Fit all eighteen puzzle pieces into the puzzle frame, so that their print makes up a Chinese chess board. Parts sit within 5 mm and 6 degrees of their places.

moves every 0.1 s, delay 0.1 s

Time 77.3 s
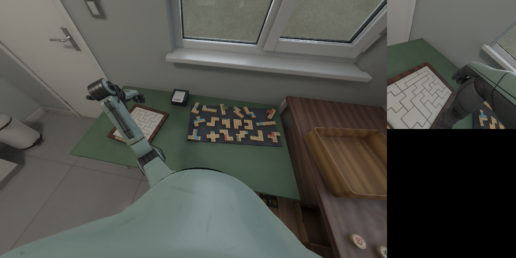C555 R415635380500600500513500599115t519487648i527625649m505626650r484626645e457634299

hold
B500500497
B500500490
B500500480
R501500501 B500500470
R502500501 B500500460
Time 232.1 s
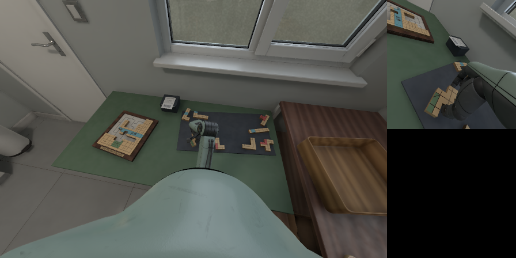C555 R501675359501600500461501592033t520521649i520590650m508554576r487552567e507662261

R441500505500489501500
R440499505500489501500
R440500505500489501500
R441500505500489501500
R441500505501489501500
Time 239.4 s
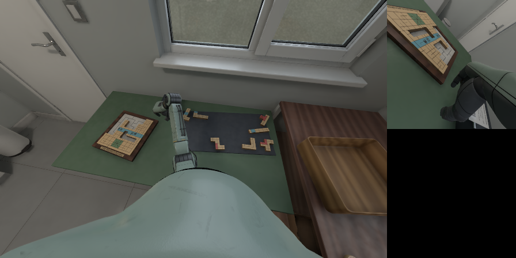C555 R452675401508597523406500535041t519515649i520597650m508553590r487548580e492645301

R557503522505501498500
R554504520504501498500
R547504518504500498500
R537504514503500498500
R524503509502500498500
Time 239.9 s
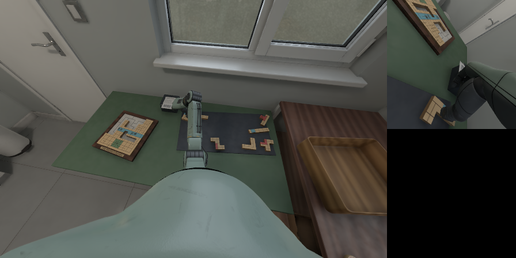C555 R483677413511594531407499536041t519515649i520597650m508553590r487548580e505643306

R513502505
R505502502
hold
hold
hold
R500502500t500503500i500497500
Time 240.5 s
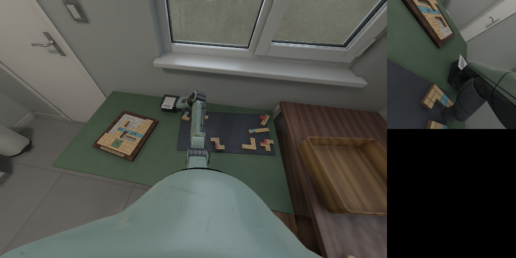C555 R486678415512594532407500536041t519515649i520597650m508553590r487548580e506642307

R500504500t500507500i500493500
R500505500t500510500i500490500
R500504500t500511500i500489500
R500504500t500502500i500497500
R500504499t501509498i501491498m500500497r500500498
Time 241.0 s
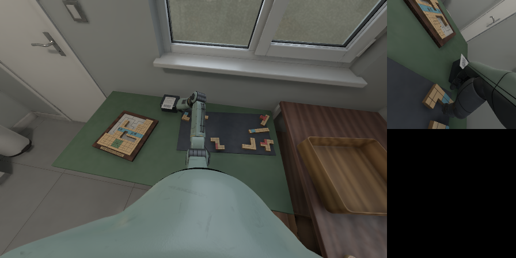C555 R486680415512594532407500536025t519526649i520586650m508553590r487548580e506642306

R500504499t500500499i500498500m500499500r500500501
R500504500t500503500i500498500m500500501r500500501
R500505500t500503500i500496500m500500501r500501500
R500505500t500498501i499500500m500500501r500501500
R500508500t500499500r499500500
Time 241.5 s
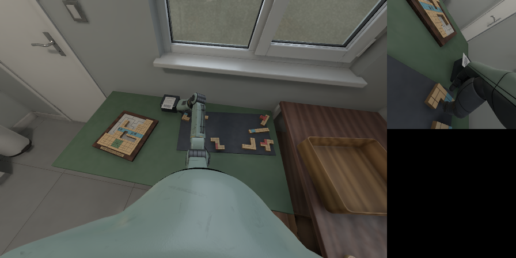C555 R486682415512594532407500536017t520530648i521581650m508552589r487549579e506643306

R500510500t499499500r500499501
R500509500t500501500i500501500
R500506500
hold
hold
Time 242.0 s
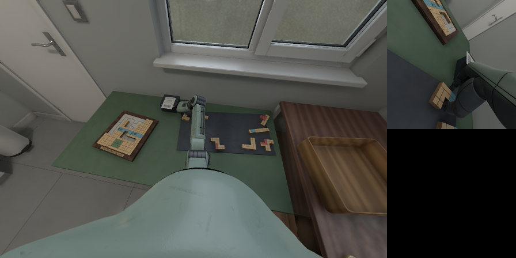C555 R486686414512594532407500536019t520529648i520583650m508552590r487548580e506643305

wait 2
Rt500501500i500499500
Rt500504500i500496500
hold
Rt500504500i500496500
Rt500504500i501496500
Ri501496500
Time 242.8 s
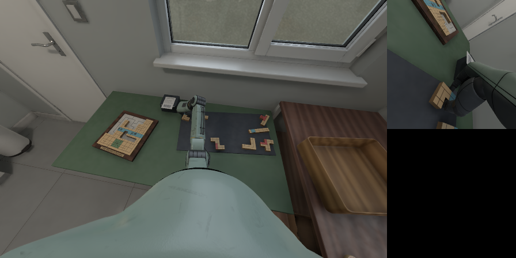C555 R486686415512594532407500536013t520533649i520579650m508552590r487548580e506643305

Ri500497499r500500499
Rt500510497i501489497m500500497r500500497
Rt502518494i503482494m500499496r500500496
Rt502521494i503480494r500500496
Rt502521494i503480494m500500496r500500496
Rm500500496r500500497
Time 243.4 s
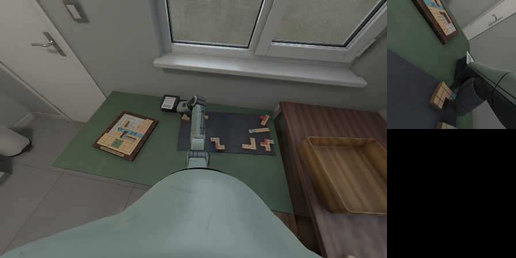C555 R486686415512594532407500536010t520536648i521577650m508551586r487548576e506643305

Ri503480493m500500496r500500497
Rm500500496r500501497
hold
R500499500m500500496r500501497
R500492500
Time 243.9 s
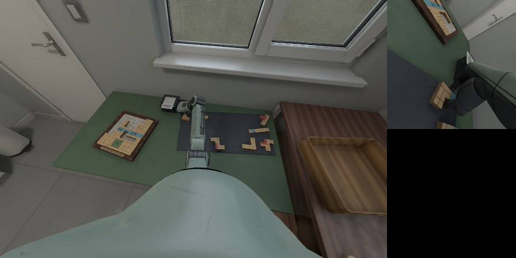C555 R486686415512594532407500536010t520536648i521576650m508552580r487549571e506643305

R500482500m500501497r500501497
R498471499
R495465498
R486469494m500501499r500502499
R476478491
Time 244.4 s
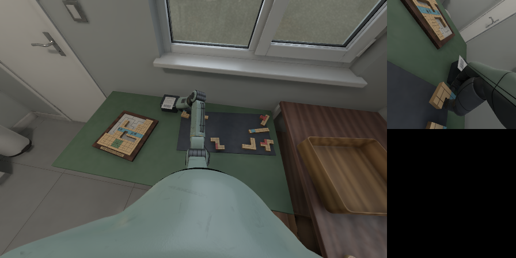C555 R485675414512594532407500536010t520536648i521576650m508553577r487550568e506642307

R464489486
R453497482
R446500481
R444500481
R444501480
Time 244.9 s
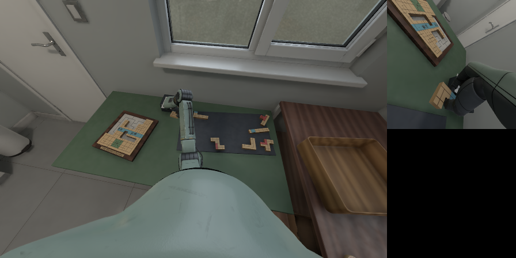C555 R464669406513594532407500536011t521535648i521576650m508554576r487552567e497645302

R443499482
R442499483t494521494
R443500483500499501500
R445500484t501521494
R445499486
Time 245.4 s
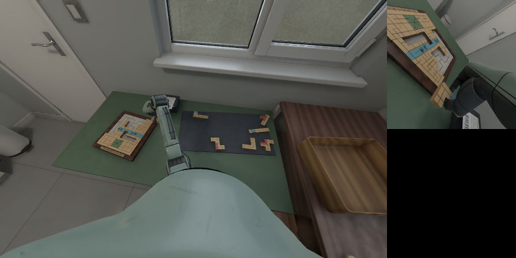C555 R433669396513594532407501536011t518535648i521576649m508554576r487552567e484646297

R444500486t504522493i503481494
R444500487
R444500488
R444499489501500501500
R444501489
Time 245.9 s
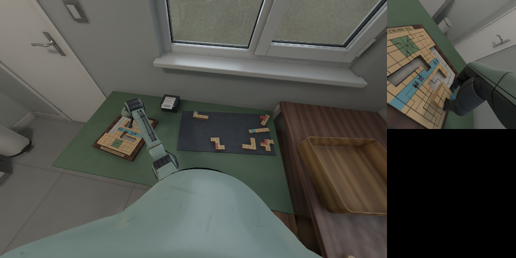C555 R402669389512594531407500536011t518535648i521576650m508554576r487552567e469642296

R444503490
R444506491
R445509492501499501500
R450511494
R457512496
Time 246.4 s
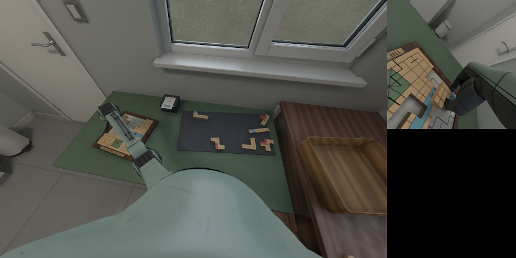C555 R368673383512594532406500535011t518535648i521576650m508554576r487552567e449629298

R470512497t505521494
R482511498
R492508500
R498504501
hold
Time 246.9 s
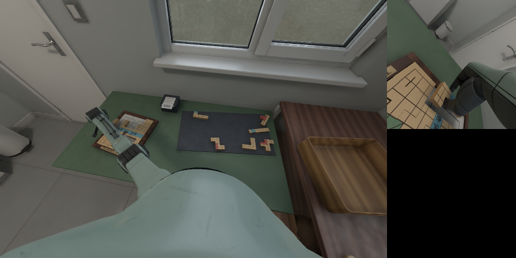C555 R356678382512594533406500535011t520535649i521576650m508554576r487552567e443622299

hold
hold
hold
R501501500501495502500
R501503499503490503500
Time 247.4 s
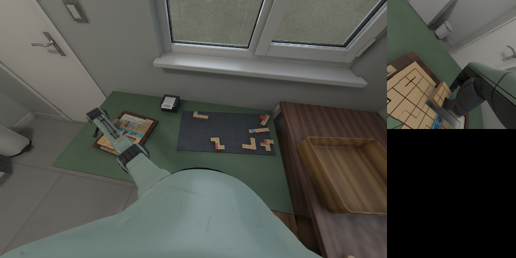C555 R356679382511594533406499534011t520535649i521576650m508554576r487552567e443622299

R502504499502492502500
R501503499501495501500
R500504499
R500505499
R500505499
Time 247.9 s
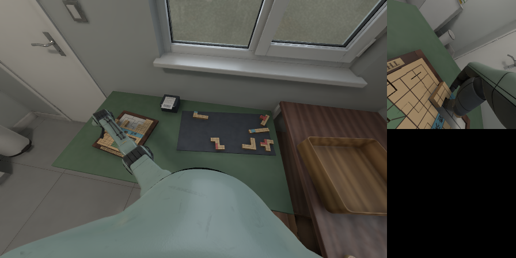C555 R356681381504593537403495524011t520535649i521576650m508554576r487552567e446626298

R500505499500499500500
R500505500
R500505500
R500504500
R500503499
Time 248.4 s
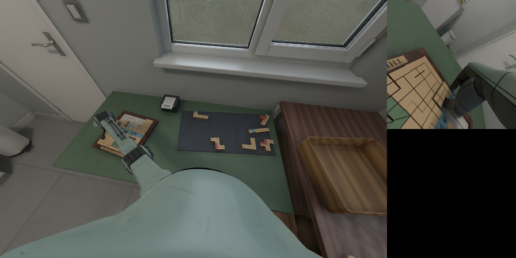C555 R356684381504593536403495523011t520535649i521576650m508554576r487552567e446625299

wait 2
Rt501511497i501490497
R500501500t500499500i500499500
Ri500501500
hold
Rt500501500i500502500
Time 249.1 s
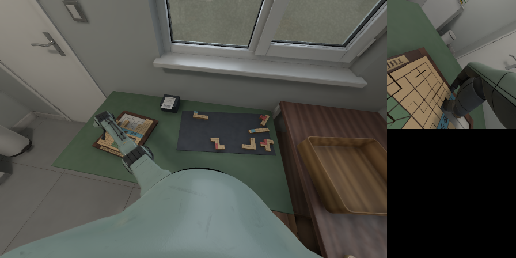C555 R356684381504593537403495523014t520532649i521577649m508554576r487552567e446626299

Rt500500499
Rt500497499i499505500
Ri499505500
Ri499506500
hold
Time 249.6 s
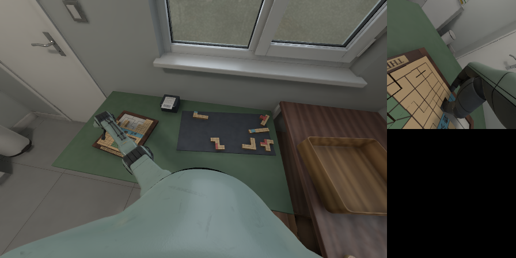C555 R356684381504593537403495523019t520529648i520581649m508554576r487552567e446626299

Rt500500501
Ri500502501
Ri500501501
hold
R500498500
R500494500i500499500
R500488500m500499504r500498503
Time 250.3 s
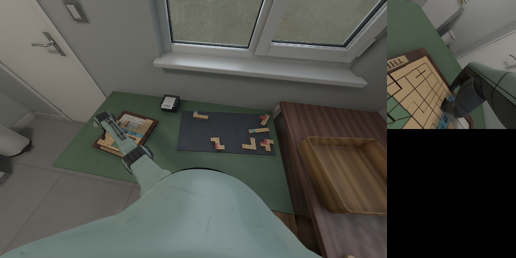C555 R356684381504593537403495523020t520529649i520583650m508554576r487552567e446626298

R500483500m500499508r500497507
R503482500500501500500m500498509r500497509
R509485499500503500500m500498505r500498507
R519491498500507500500m500499504r500500505
R531497497500511500500i500501500r500500503
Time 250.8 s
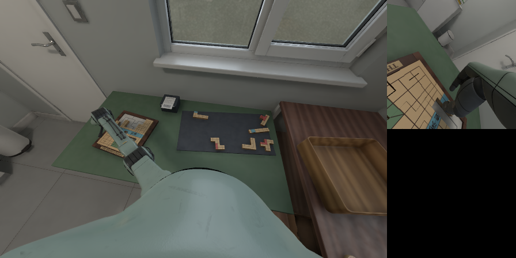C555 R357676381504593537403495525019t520529649i520582650m509551585r487548576e447627298

R542500495499515499500m499500503r500500502
R551501495499519499500m499501502
R556500495500521499500r500500501
R558501494500521499500i500499500m500501501
R558501494500521499500m500501502
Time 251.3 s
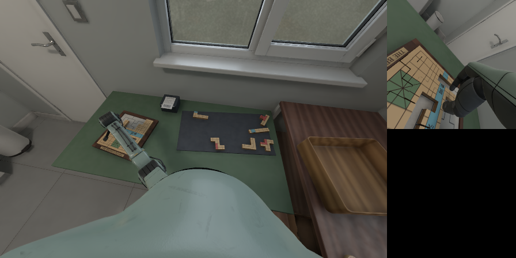C555 R381675378515593533415495552019t520529649i520584650m508551588r487548579e460642288

R558501495499522499500
R558500495499522499500m500501501
R558500495499522498500
R559501495499522498500
R559501495499522499500
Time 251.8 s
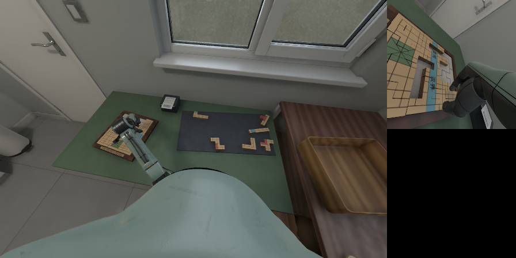C555 R417675374527594522445496584019t520529649i520583650m508552590r487548580e475654277

R559501495499521499500
R559500495499521498500
R559500495500522498500
R559500495500522499500
R559501495499522499500
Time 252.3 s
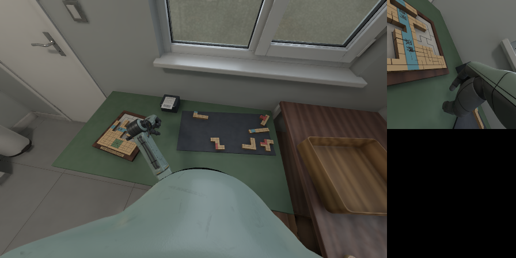C555 R446675371533594511479496598019t520529649i520583650m508552590r487548580e483657273

R559501496499522499500
R559500496499521499500
R560500495499521499500
R560500495499522498500
R559500495499522499500
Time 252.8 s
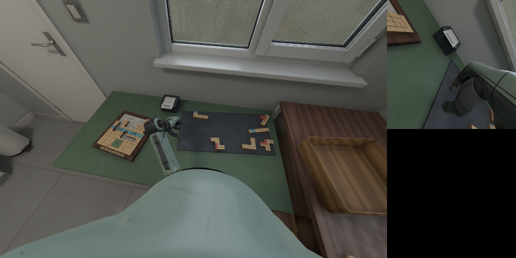C555 R482675367534594494523498597019t520529649i520583650m508552590r487548580e492660270

R560500495499521499500
R560501495500521499500
R560500495500521499500
R561500495499522499500
R561500496499522499500
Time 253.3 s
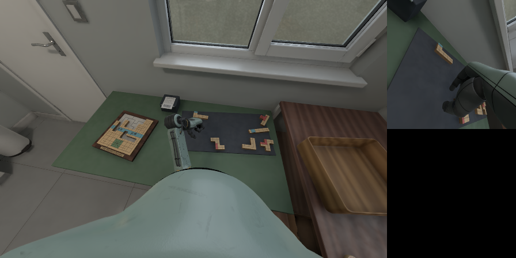C555 R511675364529594482556499583019t520529649i520583650m508552590r487548580e497660272

R561500496500521499500
R561500495500521499500
R561500494499521499500
R561500495499521499500
R561500495500521500500
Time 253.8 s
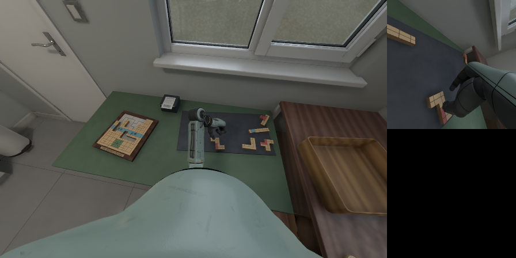C555 R543675360519594471584500554019t520529649i520583650m508552590r487548580e506657280

R561501494500521500500
R562502494500521499500
R562503494500521499500
R561504494500521499500
R557506494500520499500
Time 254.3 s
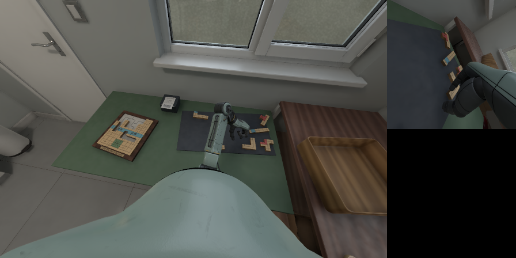C555 R576676357505594466599501516019t520529649i520583650m508552590r487548580e519651291

R552507495500517499500
R541507496500513499500
R527506497501509499500
R515505499501505499500
R506504500
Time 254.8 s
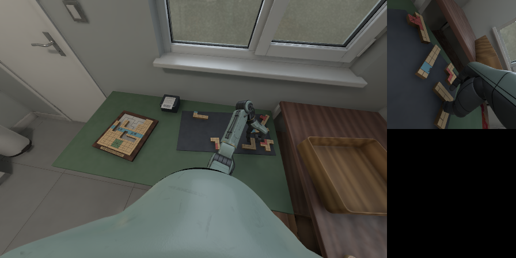C555 R600680354495594466599500486019t520529649i520583650m508552590r487548580e533642299

hold
R500501500500500500500
hold
hold
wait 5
R500503500
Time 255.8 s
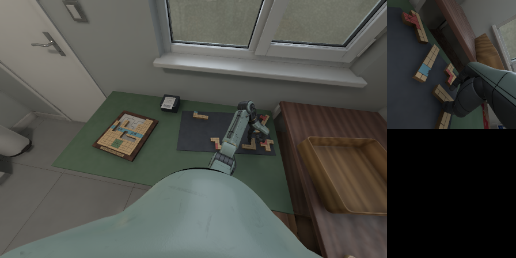C555 R601681354495594466599500485019t520529649i520583650m508552590r487548580e534642299

R500507500
R500510500
R500511500
R500509500
R500506500
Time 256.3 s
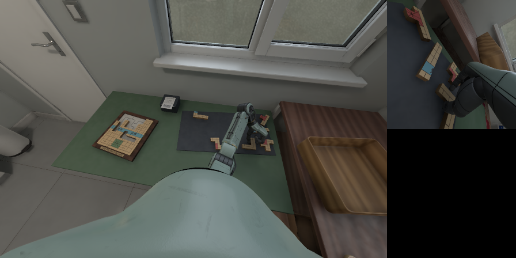C555 R601686354495594466599500485019t520529649i520583650m508552590r487548580e533642299

hold
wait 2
Rt499504500i500496500
Rt499506500i500495500
Ri500495500
Rt500505500i500495500
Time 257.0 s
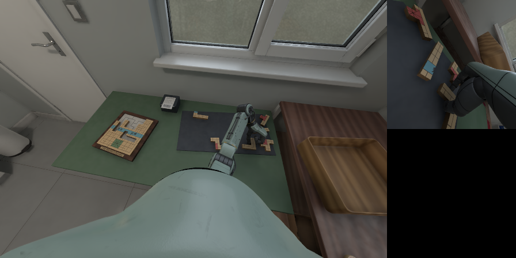C555 R601686354495594466599500485015t519532649i520580650m508552590r487548580e533642299

Rt500501500i500498500
Rt501509498i501491498m500500498r500500498
Rt502517495i503483495m500500496r500500496
Rt502522493i503479493
Rm500500496r500500496
Rt502522493i504477493m500500496r500500497
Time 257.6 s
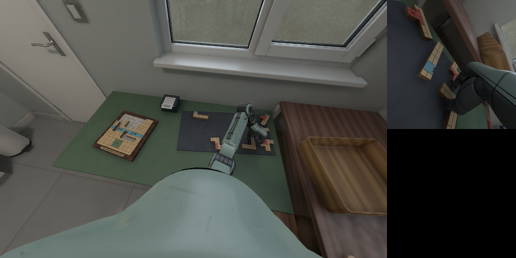C555 R601686354495594466599500485010t519536649i521577650m508553586r487548576e533642299

Rm500500496r500500497
Rm500500496r500501497
hold
R500498500i503478492m500500496r500501497
R500493500501500500500
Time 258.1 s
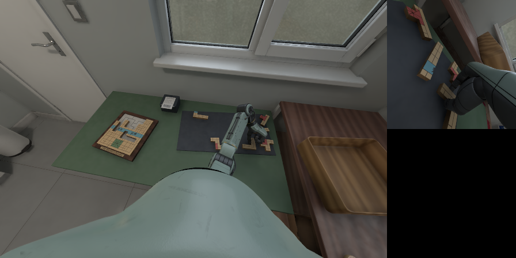C555 R601686354495594466599500485010t519536649i521577651m508553580r487549571e533642299

R500484500502500499500m500500497r500501497
R499475500502500499500m500501498
R496467502502499499500
R490461505502496499500m500501499r500501499
R480457509502492499500
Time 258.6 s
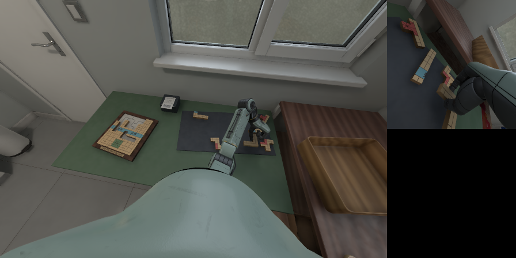C555 R599671355498595470599499488010t519536649i521577650m508554576r487551568e532642299

R469456514502487499500
R460458519501484498500
R453462523501481499500
R449468524500480499500
R447476524499479499500
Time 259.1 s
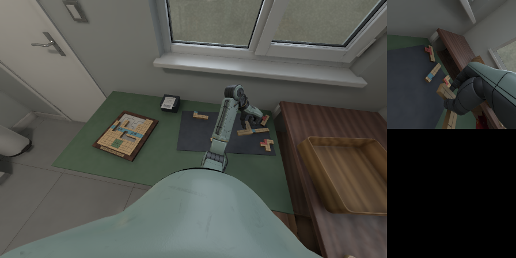C555 R580651365508596474599496516010t519536649i521577650m508554576r487551568e525643302

R446486524499479500500
R446494523499479500500
R445499522498479500500
R444500522497479501500
R443501522497479501500
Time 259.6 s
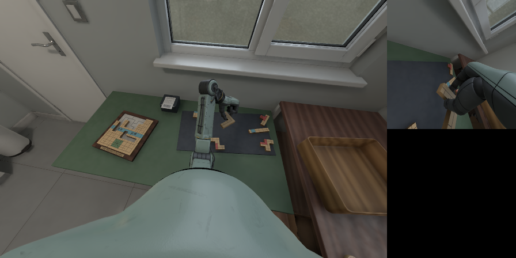C555 R551645377520595477584496553010t519536649i521577650m508554576r487551568e511644304

R443501521498479500500
R443501520498479500500
R442500519498479500500
R441500518499479501500
R440500517499479501500
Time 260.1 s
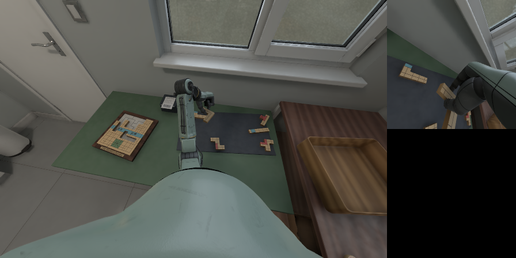C555 R519645389529594482557498582010t519536649i521577650m508554576r487551568e498644304

R440500517499479500500
R440500516500479500500
R440500515500479501500
R439500514500479501500
R439500513500479501500
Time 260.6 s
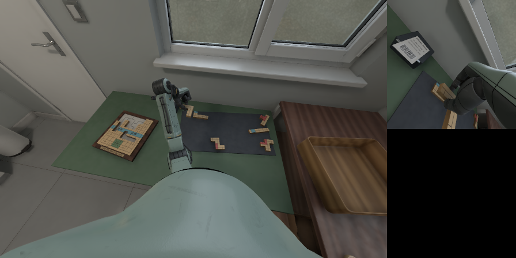C555 R486645398535594493520500598010t519536649i521577650m508554576r487551568e486642305

R438500512500479501500
R438500511500479501500t503522493
R438500510501479501500
R438500509501479501500
R437500509500479501500
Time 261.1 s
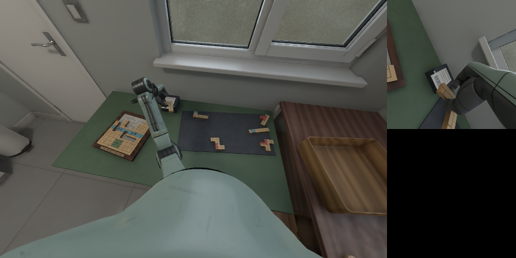C555 R452646404535593507480500598010t520536649i521577650m508554576r487551568e475637306

R437500508500479501500
R438500506501478502500
R438500505501478502500
R438500504500479501500
R437500503500479501500
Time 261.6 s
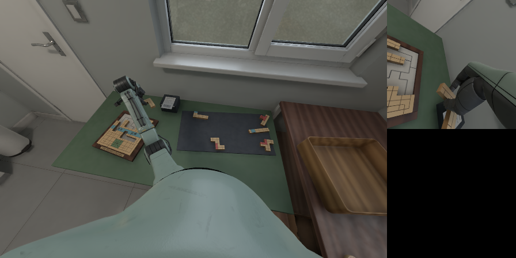C555 R417646408529593520443500582010t520536649i521577650m508554576r487551568e463629309

R437500503500479502500
R439501502501479502500
R443502500501480502500
R447503499500482502500
R454503500500484501500
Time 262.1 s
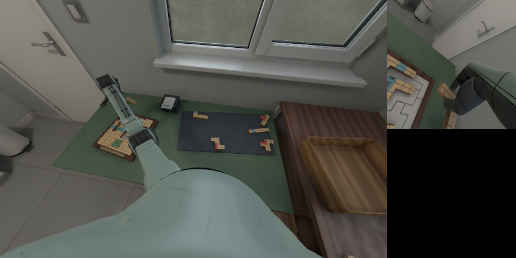C555 R383646409519594529416500554010t520536649i521577650m508554576r487551568e451615313

R461503499500486501500
R472503499500490502500
R482502500500493502500
R491502501
R497501501
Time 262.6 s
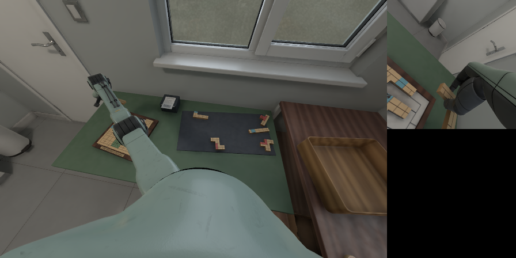C555 R366648408512594533407500536010t520536649i521577650m508554576r487551568e443599317

hold
hold
hold
R501502500
R501507500e501508500
R500514500e500515500
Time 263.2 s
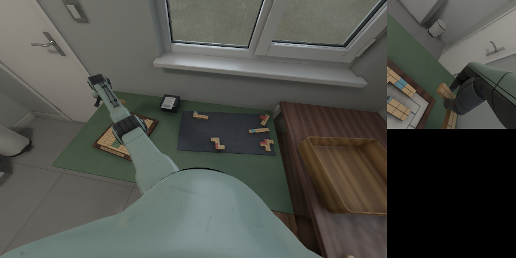C555 R365649408512594532407499536010t520536649i521577650m508554576r487551568e443599317

R500520500e500521500
R500524501e500522500
R500527500e500523500
R500524500e500523500
R500522500e500523500
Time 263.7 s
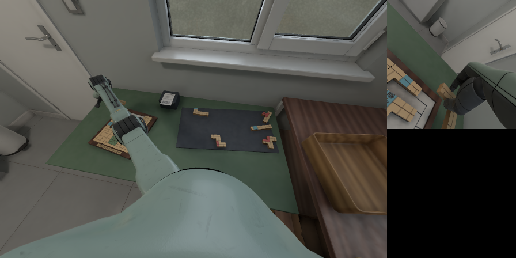C555 R365650408512594532407499536010t520536649i521577650m508554576r487551568e443599317

R500521500e500523500
R501522500e500523500
R501522500e500523500
R500521500e500522500
R500517500e500522500
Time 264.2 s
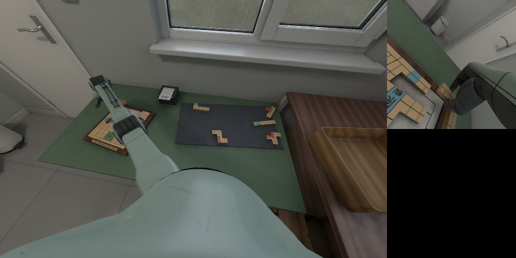C555 R365650408512594532407499536010t520536649i521577650m508554576r487551568e443599317

R500510499e500516500
R500503500
hold
Rt504522493
hold
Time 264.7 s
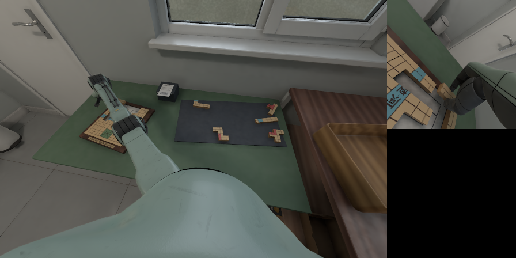C555 R365649408512594532407499536010t520536649i521577650m508554576r487551568e443598317

hold
R500502499501500499500
R501504499
R500505499
R501505500
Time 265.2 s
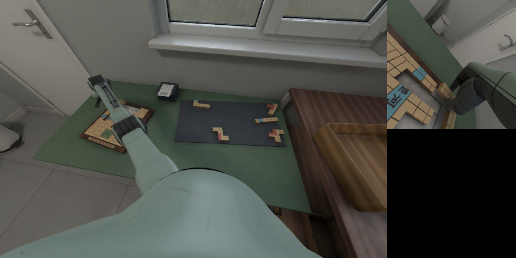C555 R365650408513594533407500536010t521536649i521577650m508554576r487551568e443599317

R500505500
R500505500
R500505499500499500500
R501505498500498500500
R501505499
